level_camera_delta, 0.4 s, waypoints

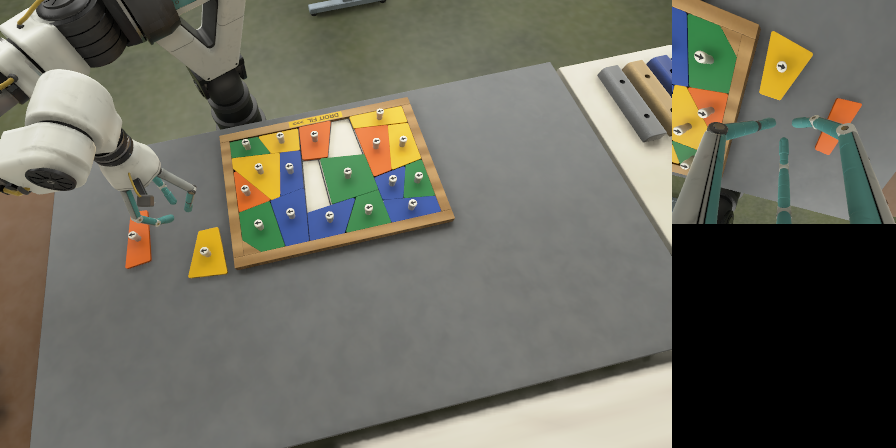R -347 633 301, -1 100 0, -100 -1 -4, 28, tips 0 -21 200, 18 11 200, -18 10 199. Base. Camera 700, -3 92 38, 100 4 0

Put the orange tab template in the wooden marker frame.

R395514460500506500501t500500500i500500500m500500500 B500500500
